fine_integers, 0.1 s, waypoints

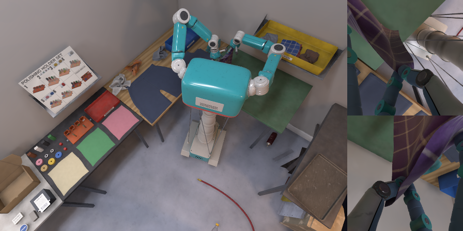R 547 -30 1108, 44 16 -89, 30 90 31, 0, tips 0 -4 124, 75 0 122, 0 4 127, -75 0 122. L 320 56 1121, -4 -23 -97, -32 -92 23, 0, tips 0 -2 122, 83 0 119, 0 -8 128, -85 0 117. Base. Camera -792 -85 2350, 40 22 -89, 35 -93 -8
54745,-2980,110784,5173,26570,3466,0,0,-415,12440,7522,0,12178,0,400,12704,-7483,0,12159,31963,5634,112082,28699,-4706,30,0,0,-215,12218,8346,0,11855,0,-832,12783,-8509,0,11749,0,0,0

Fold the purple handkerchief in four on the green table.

54566,-3626,108508,5216,26550,3451,0,0,1507,11176,7612,0,12143,0,-2684,10658,-7490,0,12152,31499,5129,110052,28629,-4690,-161,0,0,-1511,11335,8445,0,11820,0,2069,10952,-8505,0,11762,5,0,-4
